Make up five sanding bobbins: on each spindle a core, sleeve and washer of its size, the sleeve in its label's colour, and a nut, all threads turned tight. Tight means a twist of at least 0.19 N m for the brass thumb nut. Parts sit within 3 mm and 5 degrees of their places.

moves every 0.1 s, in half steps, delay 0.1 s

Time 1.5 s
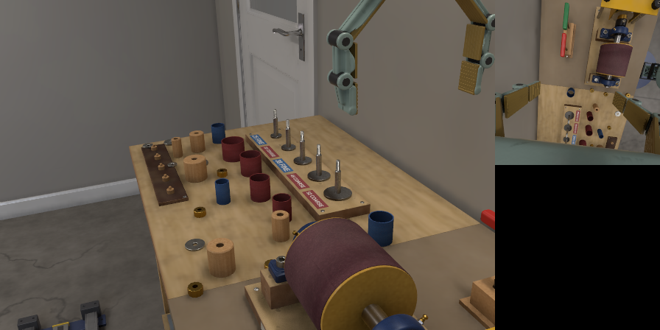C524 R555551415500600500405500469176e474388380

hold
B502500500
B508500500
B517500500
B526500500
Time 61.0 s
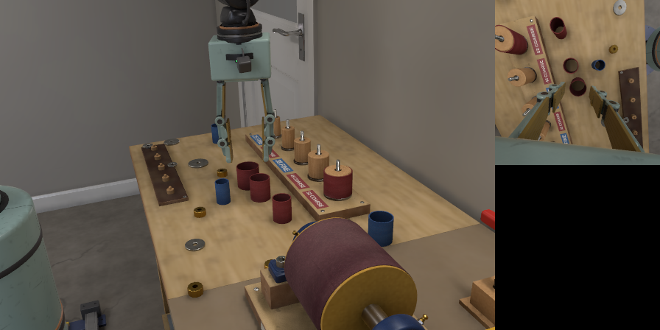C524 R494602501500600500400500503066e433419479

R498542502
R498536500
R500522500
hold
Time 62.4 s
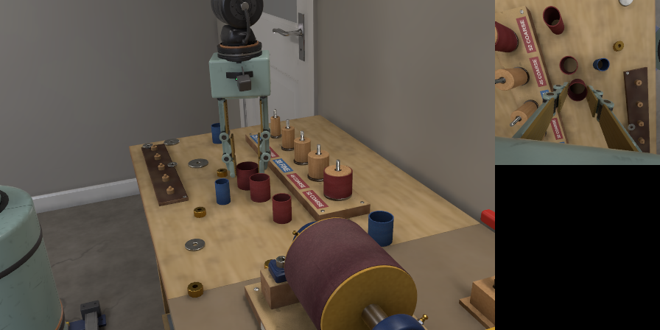C524 R494610501500600500400500503049e438423481

R500472500
R506450499
R521434498
R542430494
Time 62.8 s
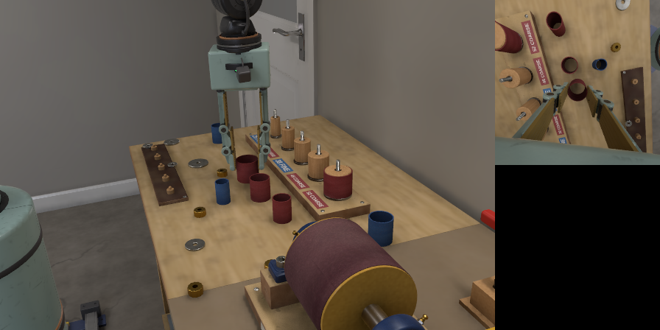C524 R495602501500600500400500503049e431419478

R567438491
R584450488
R590456489
R590462489
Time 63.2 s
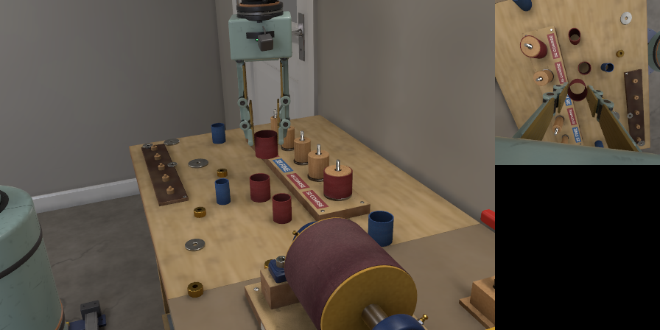C524 R510588499499600500400499503049e433419475

R584468488
R576482488
R565496490
R548506495
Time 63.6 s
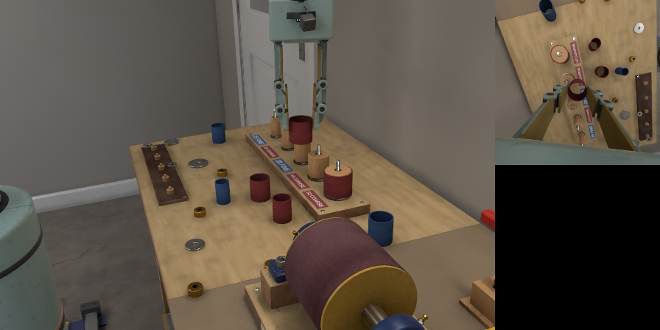C524 R527582497498600500400498503049e441424474

R529508498
R513504498
hold
R500502500501500496500
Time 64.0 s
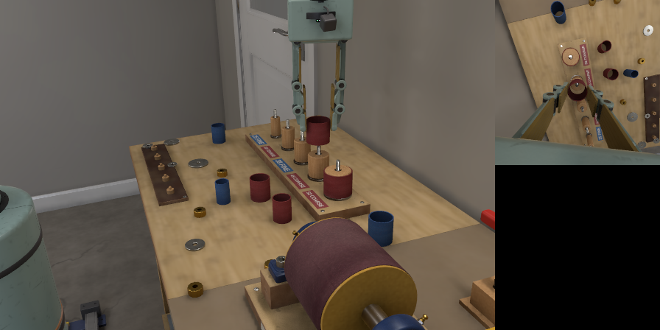C524 R533583496499600500400499503049e444425474

hold
hold
hold
R500512500
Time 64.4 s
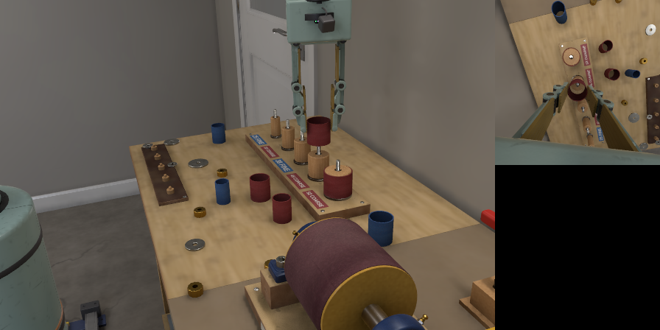C524 R533584496500600500400500503049e443425474

R500526500
R500534500
R500532500
R502528500
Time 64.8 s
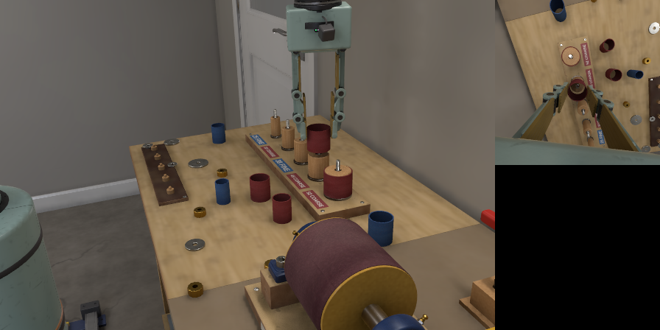C524 R533589496500600500400500503049e447427475

R500528500
R500532498
R500536500
R500534500
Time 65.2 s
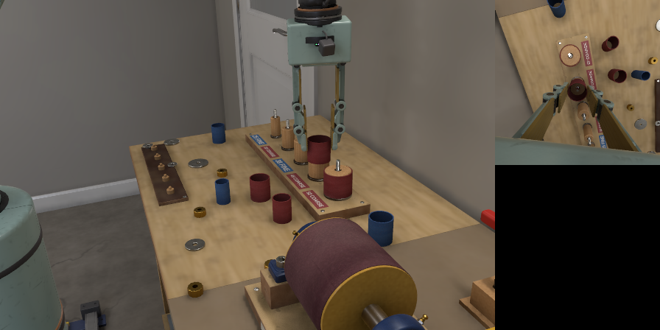C524 R533596496500600500400500503049e451430476

R500532500500500500500
R500530500
R500526500
R500514500
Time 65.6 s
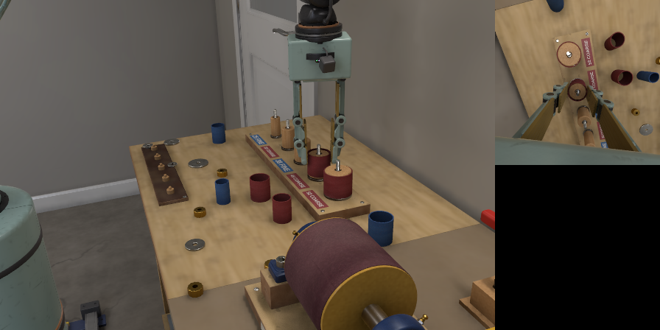C524 R533603496500600500400500503049e454433477

R500506500500500500497
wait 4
R500500500
hold
hold
hold
R500500500500500500510
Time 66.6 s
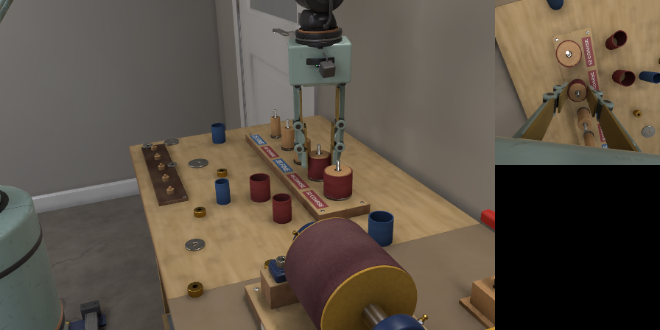C524 R533604496500600500400500503048e455433477

hold
hold
hold
R500492500
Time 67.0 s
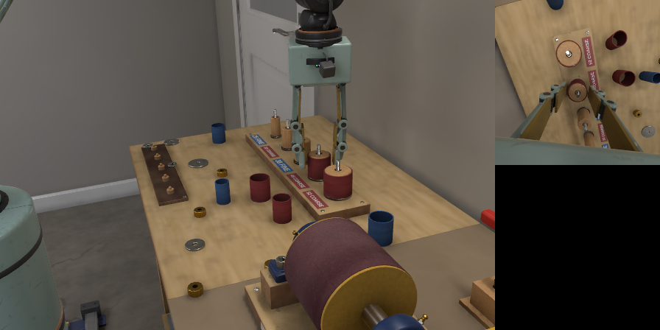C524 R533604496500600500400500503059e455433477

R500474500
R502454492
R506440479
R514444458
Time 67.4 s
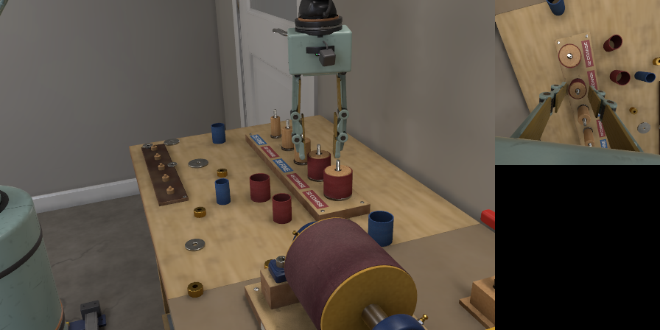C524 R533595494500600500400500503059e450429474

R526468430
R534496409
R538510400
R536514399
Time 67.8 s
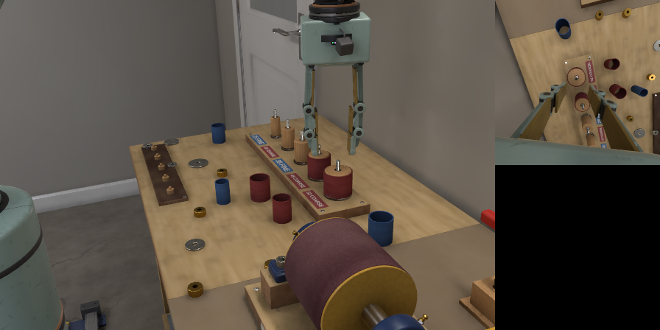C524 R540591476499600501400499503059e452430464

R536516399
R536522399
R536528401
R535530407
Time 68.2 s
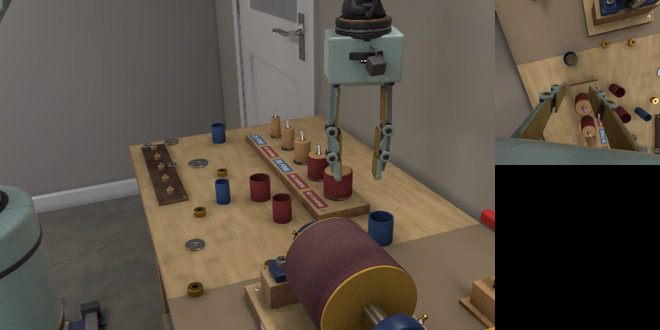C524 R549596454499600502400499503059e459435453

R528526422
R520520441
R511514465
R507508485
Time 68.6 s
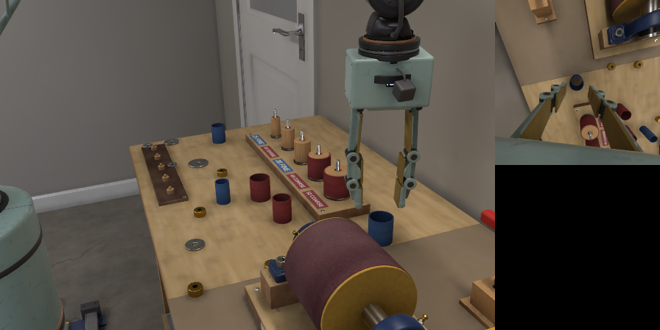C524 R553600441499600502400499503059e464439445

R503502496
hold
hold
hold
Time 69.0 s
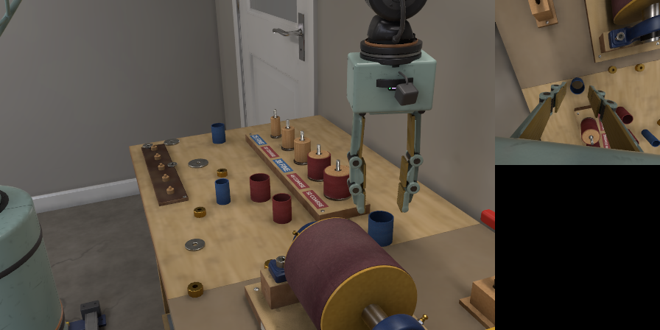C524 R554601441500600500400500503059e464439446

hold
R500518500
R500536498
R500544498
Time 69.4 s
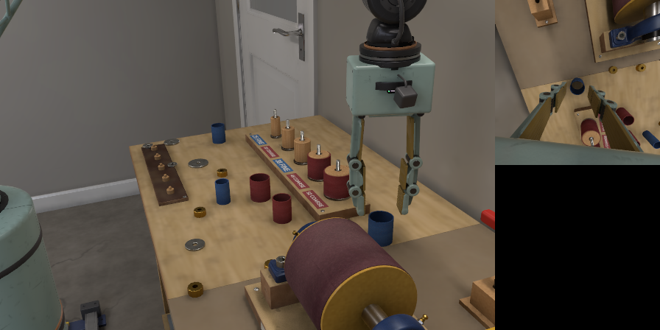C524 R554605440500600500400500503059e466441446

R498536498
R500522500
hold
hold
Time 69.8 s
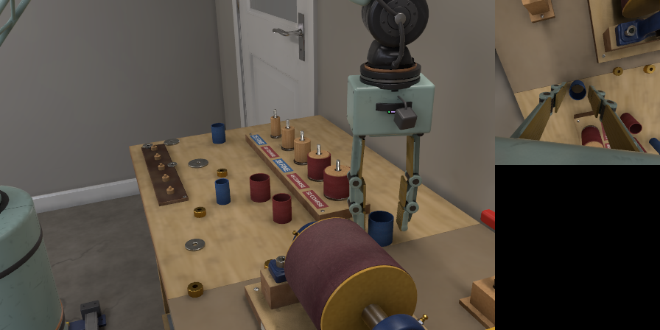C524 R554610440500600500400500503059e469443445

hold
R500500500500500500481
hold
hold
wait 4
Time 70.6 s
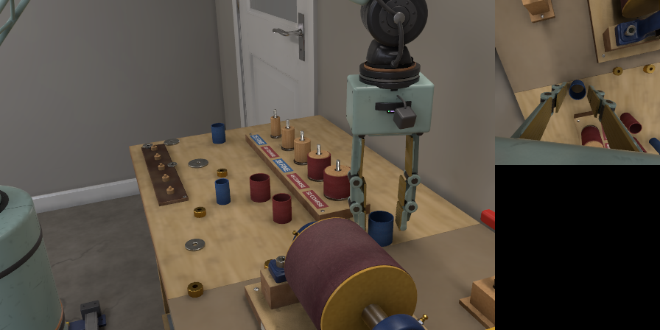C524 R554610440500600500400500503043e469443445

hold
R500496500
R500478500
R498458502
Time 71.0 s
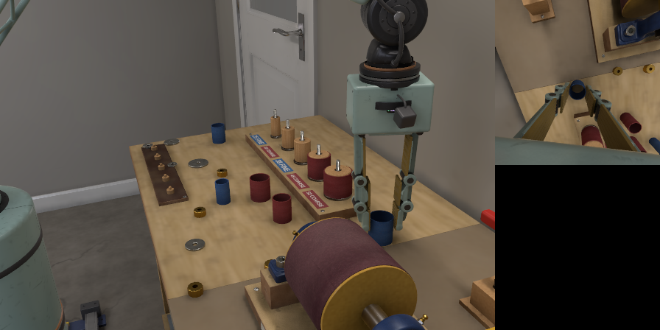C524 R554608440500600500400500503042e468442445

R493436517
R489426537
R479430563
R472442580
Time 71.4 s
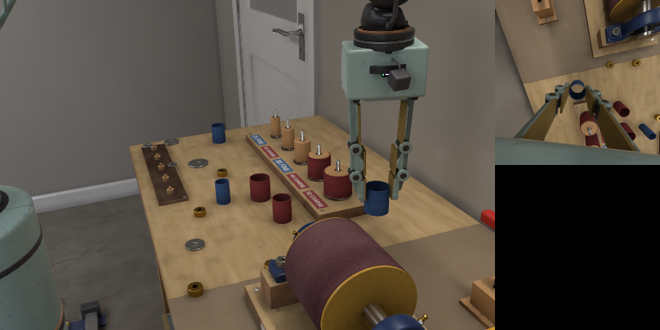C524 R551593448501600500400501503042e459434450

R468452591
R467456593
R467468595
R466480597
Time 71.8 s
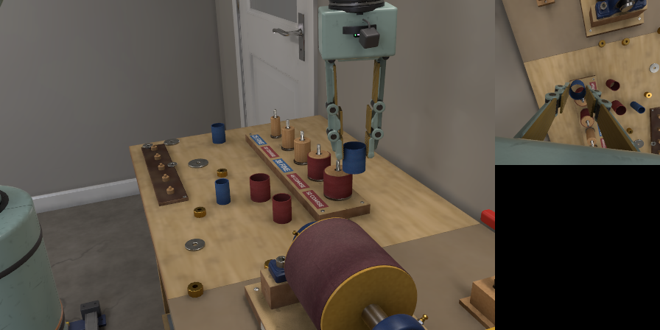C524 R543583468501600499400501503042e449427461

R466490599
R466498601
R465502603
R465502603
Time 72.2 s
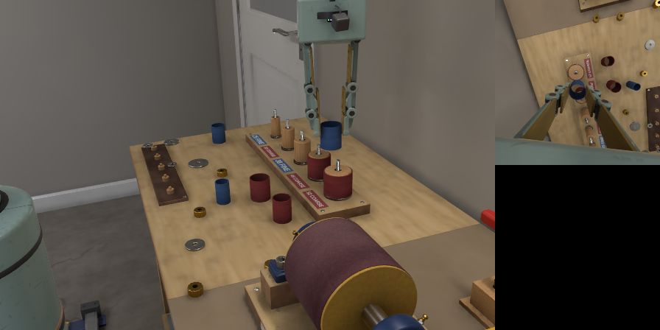C524 R536582490501600499400501503042e444425471

R464500601
R466502597
R471506586
R476508569
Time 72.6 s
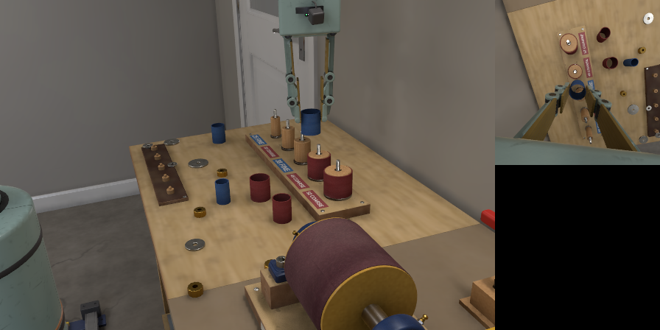C524 R528582511501600499400501503042e440424482

R486508542
R494506521
R498504508
R500502502
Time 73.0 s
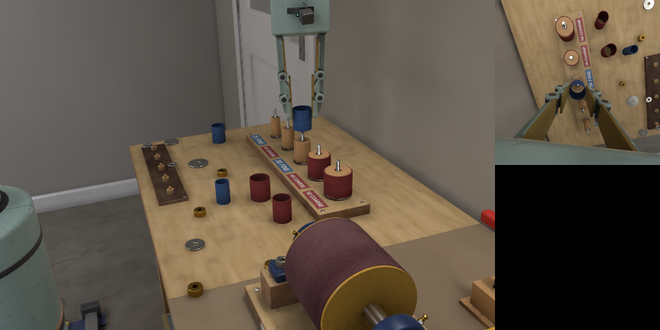C524 R526583518500600499400500503042e440425485

hold
hold
hold
R500512500
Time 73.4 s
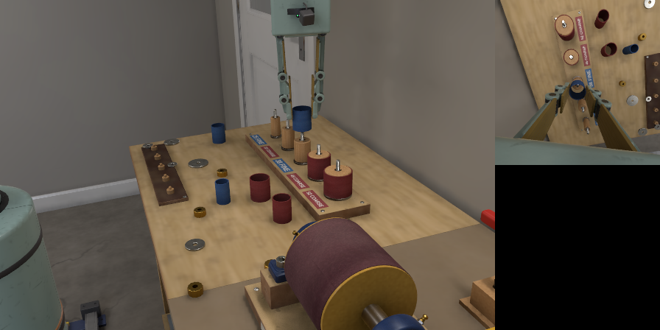C524 R526583517500600500400500503042e440425484

R500526502
R500534502
R500532500
R500530500
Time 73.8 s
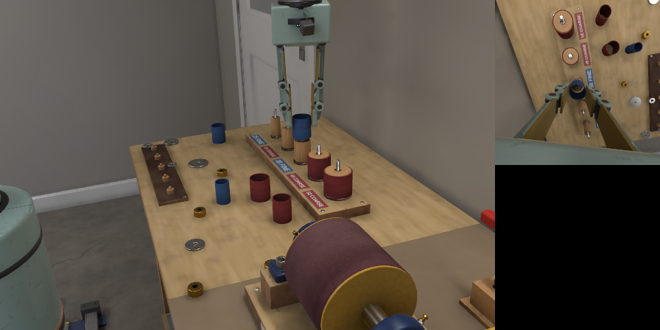C524 R526590518500600500400500503042e443427486

R500530500
R500530500
R500532500
R500534500
